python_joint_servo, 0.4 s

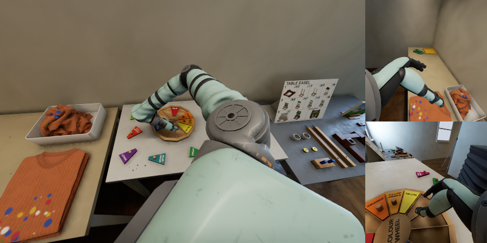R joints 65 57 -96 90 142 -131 -61, 319 -381 74, -10 -65 -75, -99 15 0, 20, tips 13 17 104, 13 62 106, 5 36 62. L joints 92 88 -44 124 -139 103 -83, 464 239 559, 59 -52 -61, -63 -77 5, 81, tips 13 10 103, 18 -89 104, 3 -89 105. Torso joints 329. Base. Head -54 50. Camera 62 -63 632, 34 -52 -78, -81 -58 4
right.servo_j([1.143, 0.990, -1.680, 1.571, 2.482, -2.292, -1.069])
right.gripper.move(0.020)
right.move_thumb(0.013, 0.017, 0.104)
right.move_index(0.013, 0.062, 0.106)
right.move_middle(0.005, 0.036, 0.062)
left.servo_j([1.600, 1.537, -0.765, 2.159, -2.421, 1.795, -1.443])
left.gripper.move(0.081)
left.move_thumb(0.013, 0.010, 0.103)
left.move_index(0.018, -0.089, 0.104)
left.move_middle(0.003, -0.089, 0.105)
torso.move(0.329)
base.move(0.000, 0.000, 0.000)
head.move(-0.947, 0.872)

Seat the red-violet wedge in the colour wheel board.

right.servo_j([1.013, 1.171, -1.718, 1.994, 2.284, -2.205, -0.901])
right.move_middle(0.005, 0.037, 0.062)
left.servo_j([1.599, 1.535, -0.767, 2.157, -2.423, 1.794, -1.443])
head.move(-0.944, 0.871)
